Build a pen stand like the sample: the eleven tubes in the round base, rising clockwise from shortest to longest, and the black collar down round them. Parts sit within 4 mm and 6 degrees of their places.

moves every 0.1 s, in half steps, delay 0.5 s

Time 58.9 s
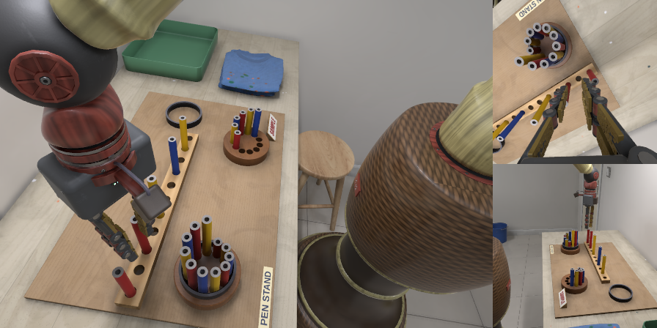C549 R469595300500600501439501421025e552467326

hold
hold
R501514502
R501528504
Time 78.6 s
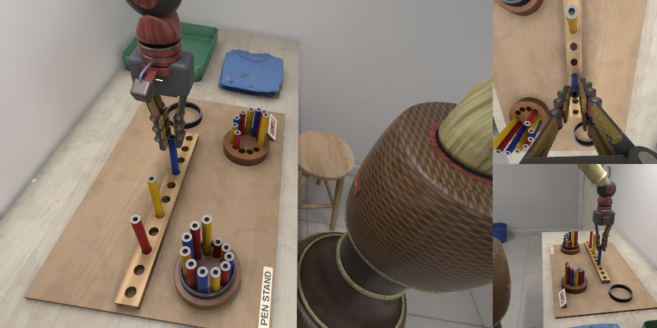C549 R473601357500600501401499512014e553464353

R600498542502514499500
R600500545502516499500
R597504547500514497500
R594504547499512498500
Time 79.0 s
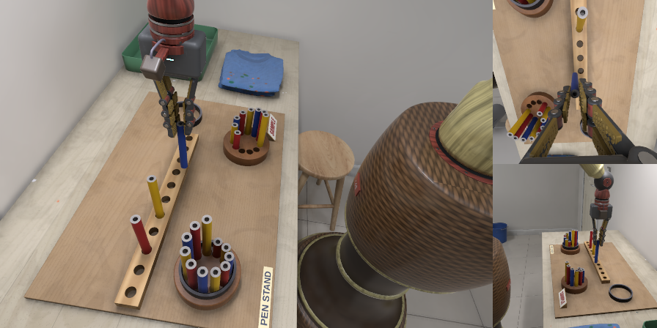C549 R480594359500600500401500515014e560457354

R584506544502510499500
R570504537502506499500
R550502526
R530500515
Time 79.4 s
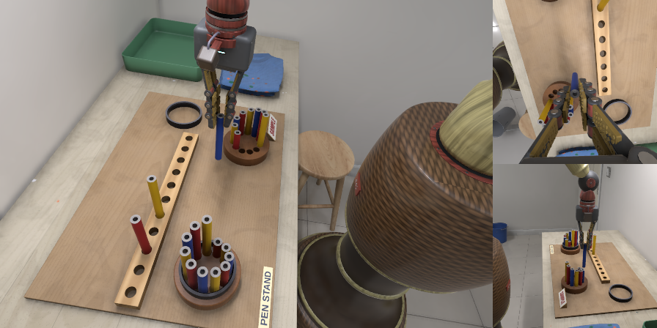C549 R500594366499600500403499525014e573450357

R513498508
hold
R503498500500502500500
hold
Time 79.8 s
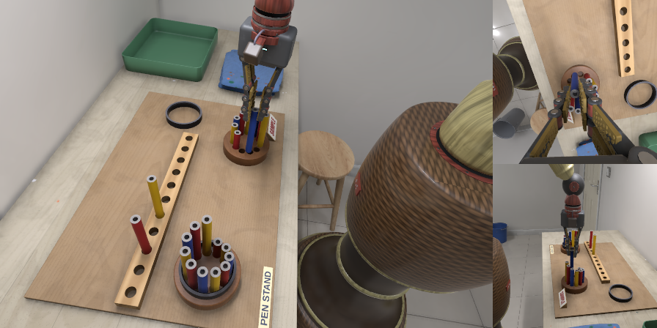C549 R517596375499600500405499532014e583446360

hold
hold
R503498505
R503502508
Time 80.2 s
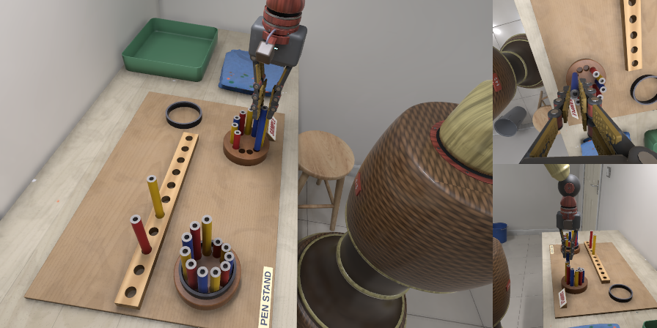C549 R521596377500600500405500532014e584446361

R502506506
R502508503
R503508500
R503508500
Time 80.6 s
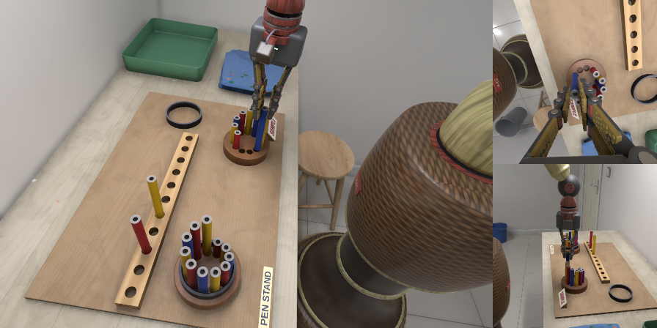C549 R521596377500600500405500533014e584446361

R503508500
R503508500
R503508500
R503508500
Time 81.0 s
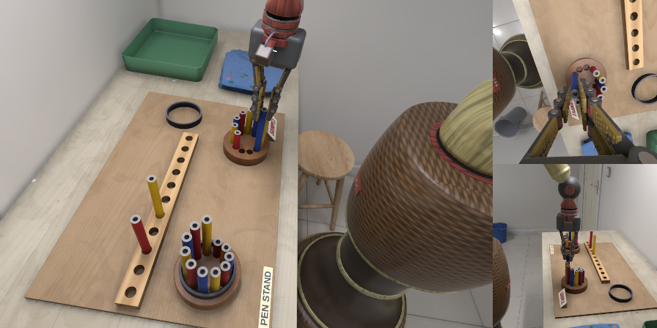C549 R521598378500600500405500533014e583446361

R501508502
R501508502
R504504502
hold
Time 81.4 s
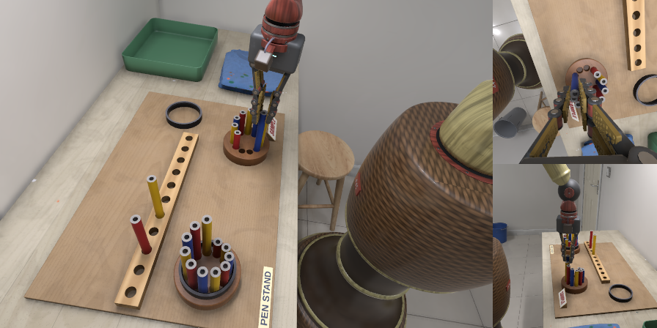C549 R521600377500600500405500533014e582447362

hold
hold
R501498502500498500510
R501498502500498500508
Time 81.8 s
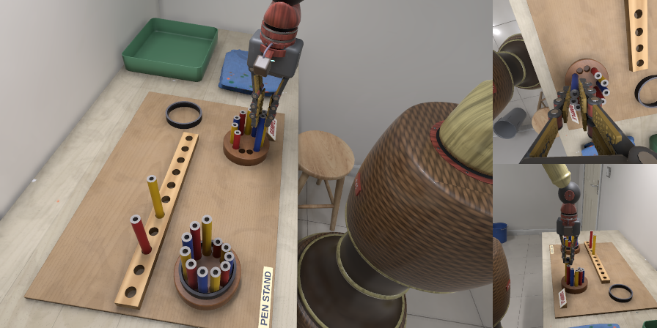C549 R521602377500600500405500533014e580449362

R501496502500500500500
R503496500
hold
hold
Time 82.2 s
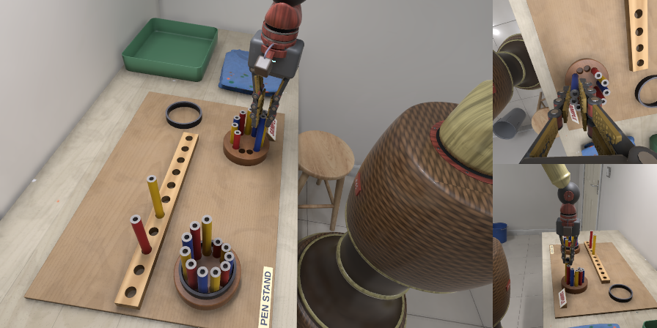C549 R521602377499600500405500532014e580449362

R501494502500500500504
R501484502
R503468500
R500450497
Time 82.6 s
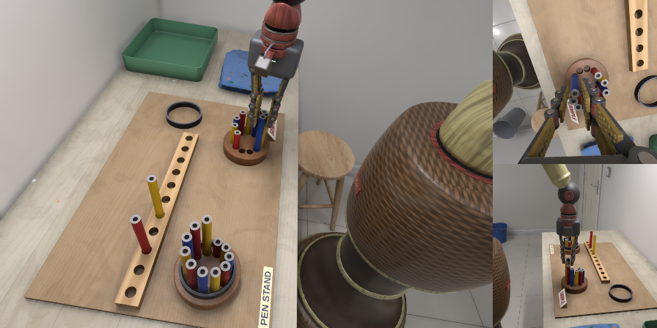C549 R521602377500600500405500532022e580449362

R496442491
R482452474
R465468454499502498500
R447484432
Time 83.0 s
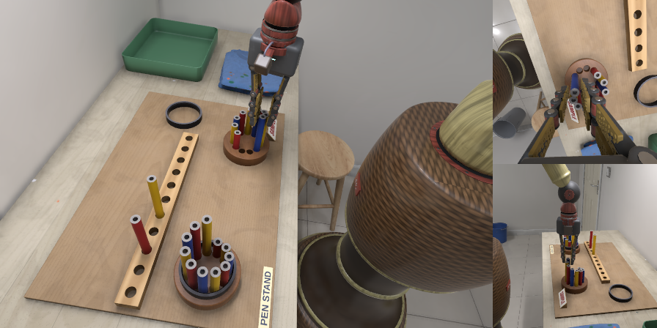C549 R521601378500600500405500532023e581448362

R437490420500504500500
R435494414
R435492414498504501500
R438492414498504501500
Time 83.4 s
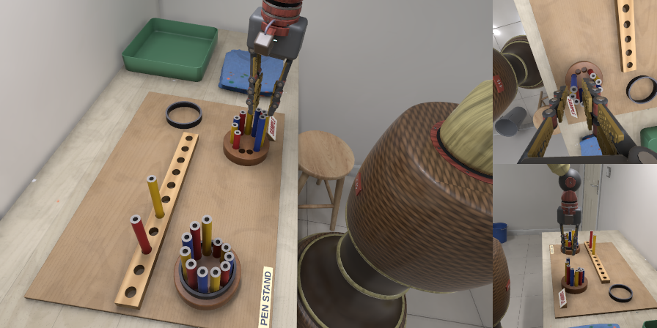C549 R519592375499600500405499532026e587444359

R436494415498504501500
R435494414498504501500
R433496415497504502500
R436498415497504502500
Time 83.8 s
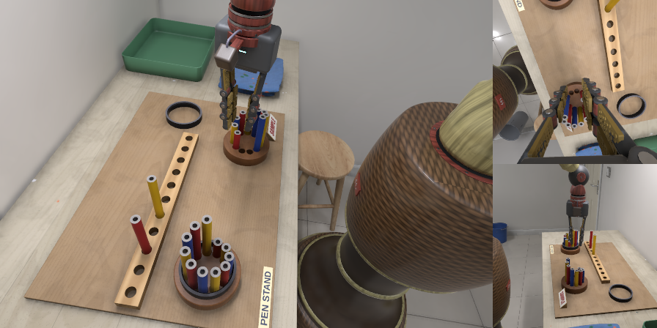C549 R505590357500600501406500534026e580447353

R436502415498504501500
R436506415
R437512417498502501500
R445516429
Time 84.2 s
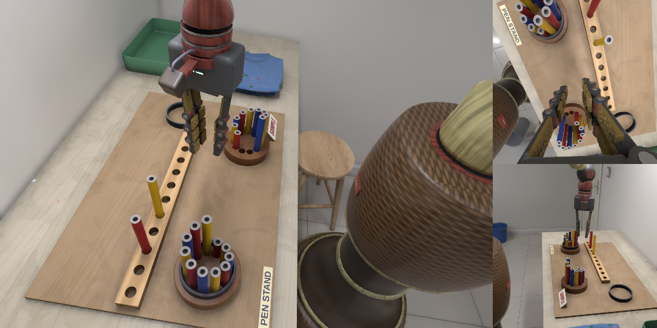C549 R491589340501600501407500537026e571451346

R454514442
R470510460
R483506475
R493500490
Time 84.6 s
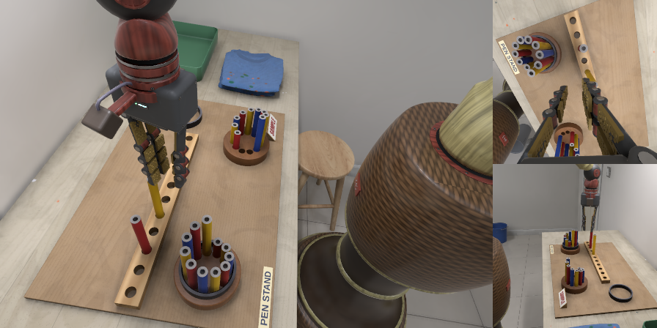C549 R477590322501600501408500539026e561458338

hold
hold
hold
R504514502
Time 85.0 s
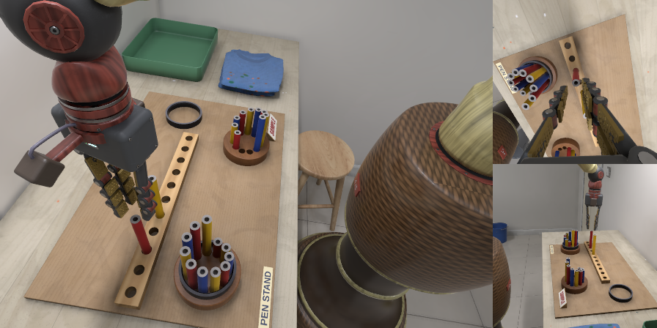C549 R467593311501600500408500540026e553465331

R504530502
R504538502500502500500
R501530502500502500483
R501520502
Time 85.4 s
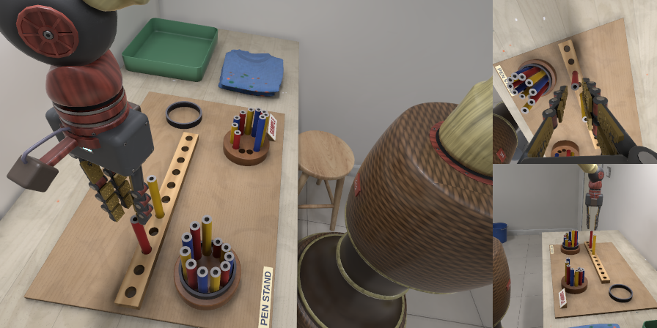C549 R467593310500600500408500540026e552466331

R504508502
R503500500
hold
hold
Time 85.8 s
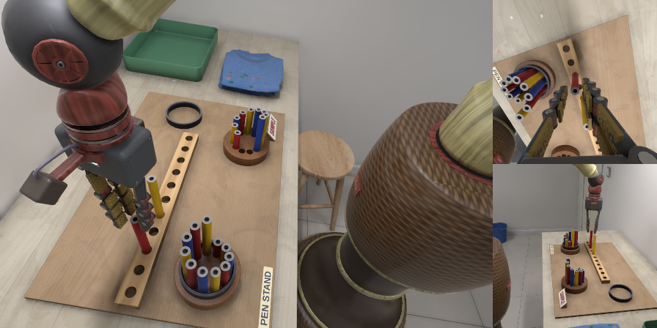C549 R467600310500600500409500540026e550469330

hold
hold
hold
R502482503
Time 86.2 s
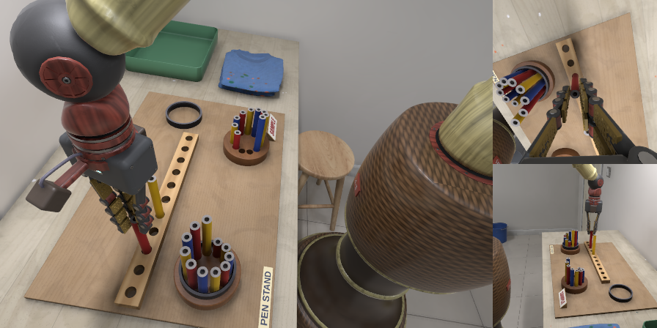C549 R467602310500600500409500541015e549470330

R502466503
R509448509
R518444519500502500500
R534454542500508500500
R550470565500514500500
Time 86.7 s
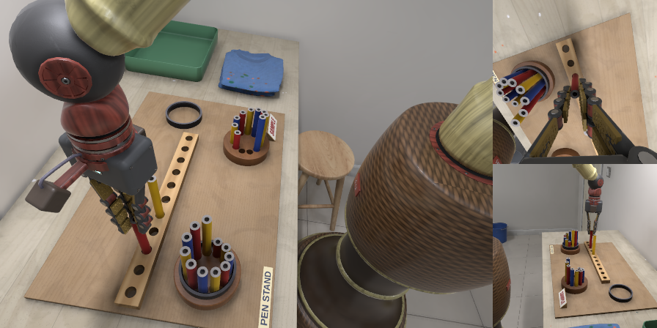C549 R467602310500600500409500540014e549471330

R563488583500518500500
R568494589500520500500
R570502590502522499500
R570502590502524499500
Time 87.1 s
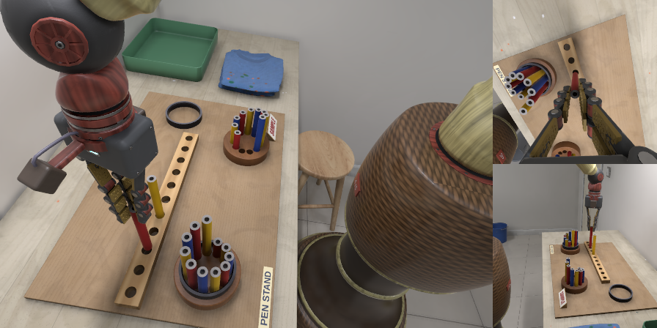C549 R468594311500600500409500541014e553466332

R570504590502524499500
R570502593502526499500
R570502593502524499500
R570502593502524499500
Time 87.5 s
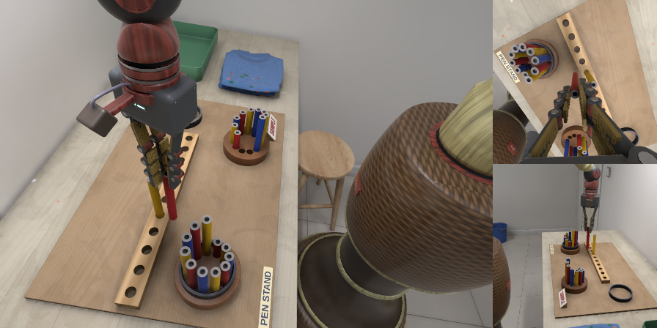C549 R480591326499600499414500551014e562457339

R569502591502520499500
R566502591502518499500
R560502582502514499500
R552504571502508499500
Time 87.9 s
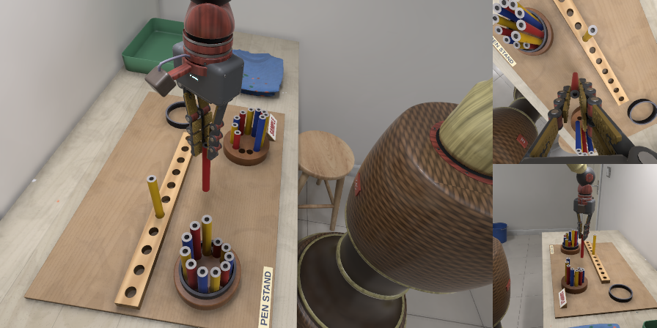C549 R494592345499600499424500565014e571452348

R537502550502504499500
R522500531
R510498515
R505498507
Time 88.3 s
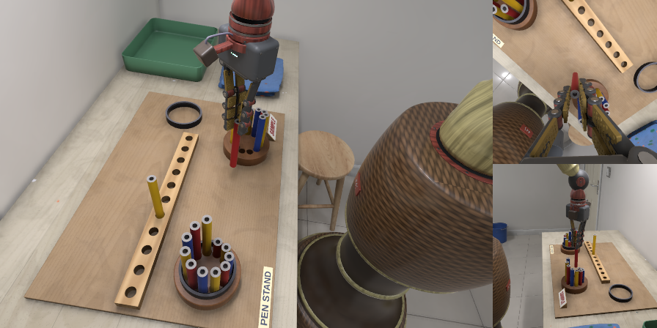C549 R508593363499600499435500576014e579448355

hold
hold
hold
R503500500
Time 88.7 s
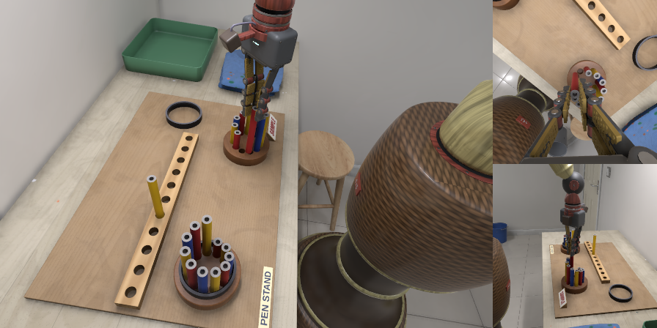C549 R516594374499600500439500579014e583447359

R504502502
R504506502
R502506503
R501508502
R503508500
R503510500
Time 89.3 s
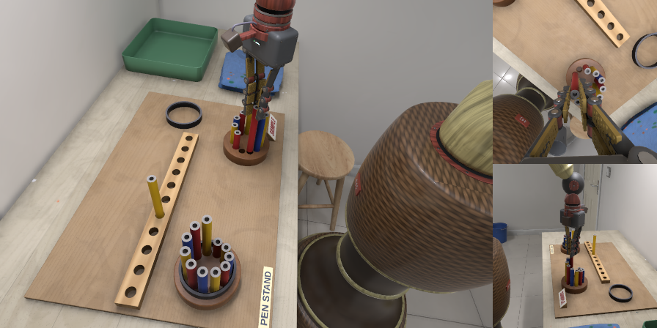C549 R516594375500600500438500579014e583447360

R503508500
R503508500
R503508500
R504508502
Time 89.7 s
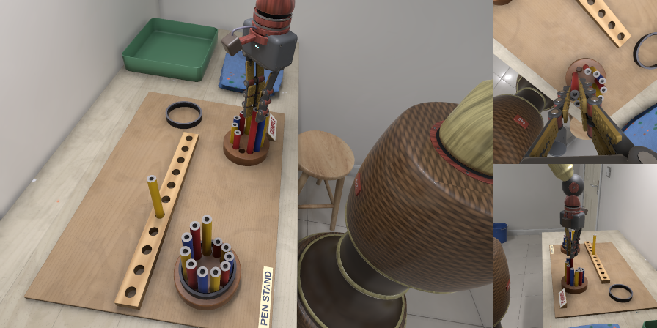C549 R516596375500600500438500579014e582447360

R502508503
hold
hold
R503496500
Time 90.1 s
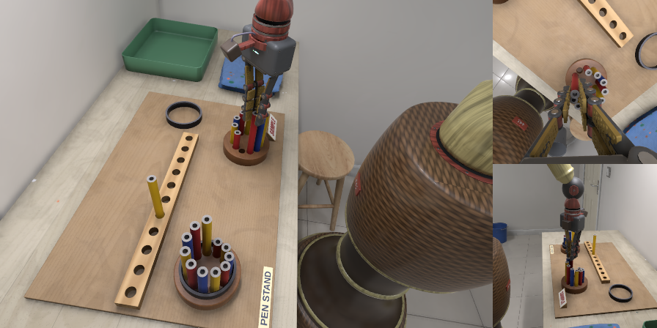C549 R516598375500600500438500579014e580448360

hold
hold
hold
R501498502500500500510
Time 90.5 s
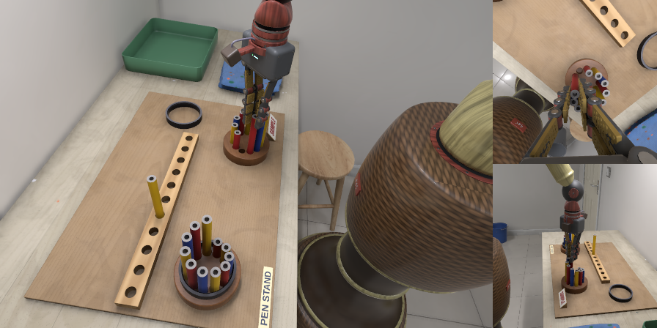C549 R516601375500600500438500579014e579449361

R501498502500500500508
hold
R503496500
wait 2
R504490502500500500504
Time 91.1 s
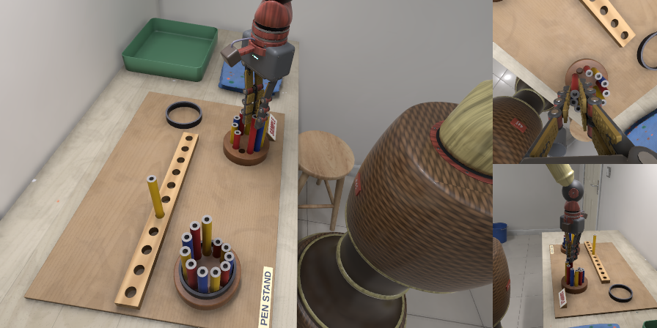C549 R516601375500600500438500579014e579449361

R504476502
R500460500
R497446495
R482446481
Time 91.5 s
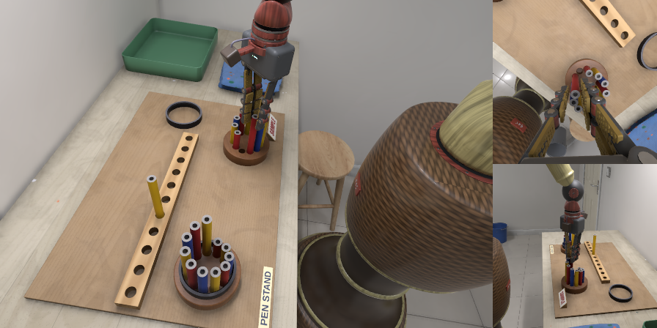C549 R516601375500600500438500579022e579449361

R460454460500502500500
R440468442
R427480431498504501500
R424488426498506501500
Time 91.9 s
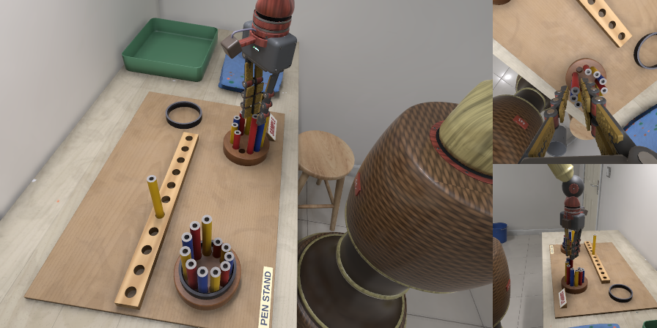C549 R516596374500600500439500579025e582448360

R424494423498506501500
R424498423498504501500
R427504424498504501500
R427510424498506501500
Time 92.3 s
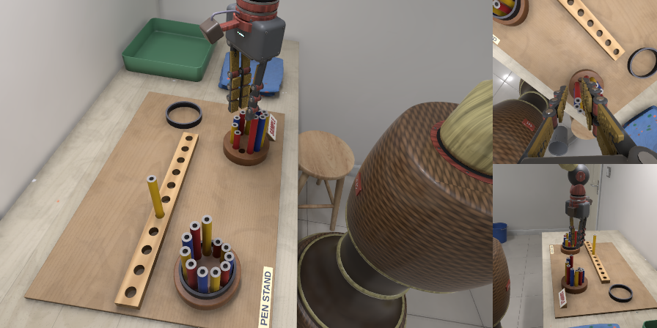C549 R507587366500600501439499580026e583446356

R427516424
R431516429498504501500
R442514438
R458508454
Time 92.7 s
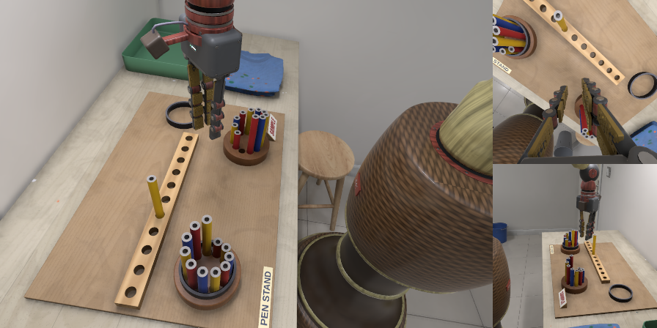C549 R492587352500600501442500582026e572450350

R474504470
R485498486
R497498495
hold
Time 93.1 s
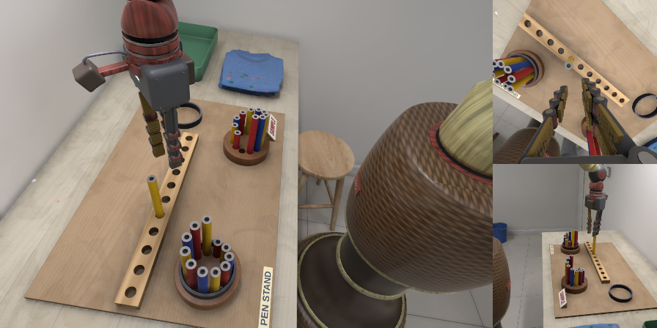C549 R475591335501600501445500584026e560458343

hold
hold
R503512500
R503528500
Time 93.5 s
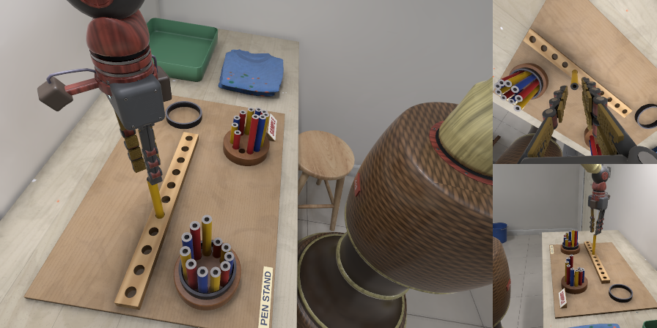C549 R469592329500600500445500584026e555463340

R503538500
R503532500500500500484
R503520500
R503508500
Re486500498
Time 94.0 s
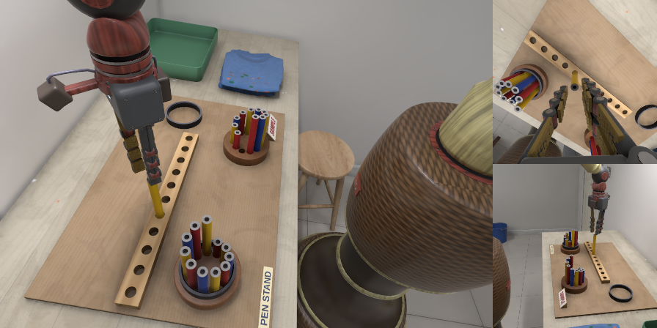C549 R469593328500600500445500584026e555463340

hold
hold
hold
hold
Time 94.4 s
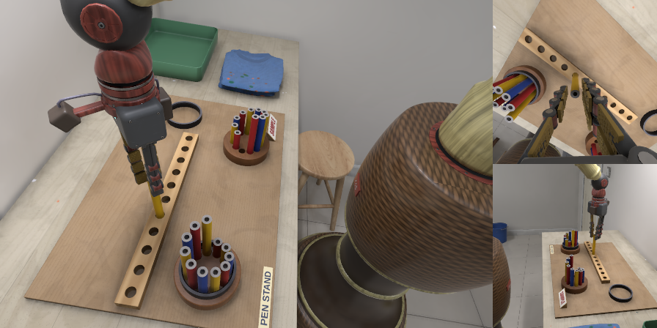C549 R469600328500600500445500584026e552467339

hold
R502484503
R502470503
R505454504498502501500
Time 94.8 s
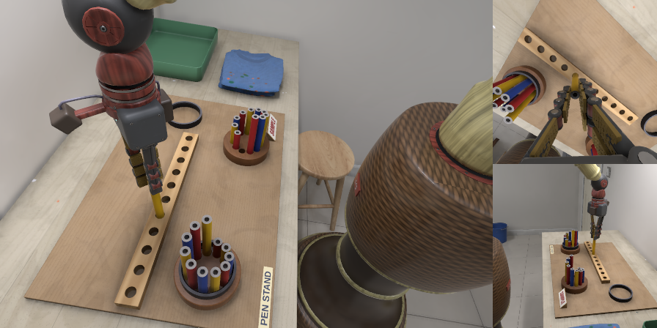C549 R469600328500600500445500584014e551466339

R514452510500504500500
R528462527500508500500
R545478547500512500500
R559492566500518500500
R567496578500524500500
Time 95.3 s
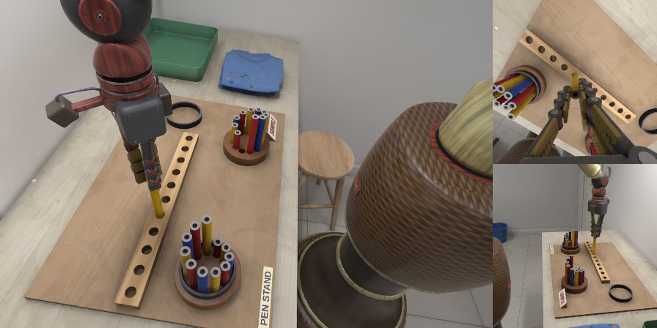C549 R469598328500600500445500584014e552465339

R572500582500528497500
R573500580502530499500
R572502579502530499500
R573502580502528499500
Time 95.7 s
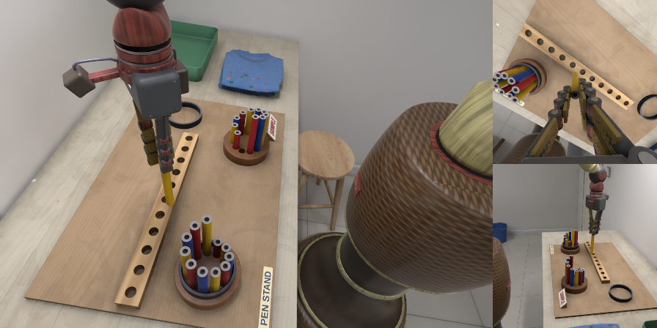C549 R476591335499600500451500587014e558459342

R572500582502526499500
R571500580502524499500
R564500570502518499500
R551498559502510499500
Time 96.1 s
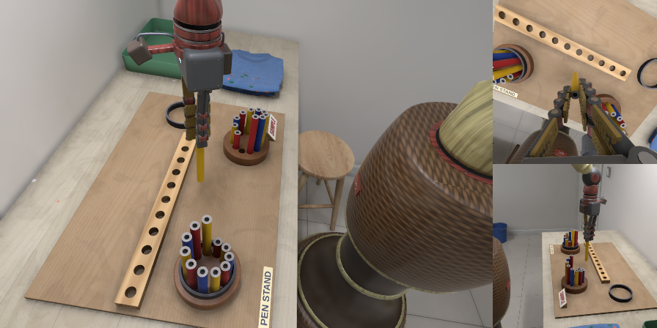C549 R490592351499600499470500595013e567453350

R536496541502504499500
R523496526
R511496512
hold
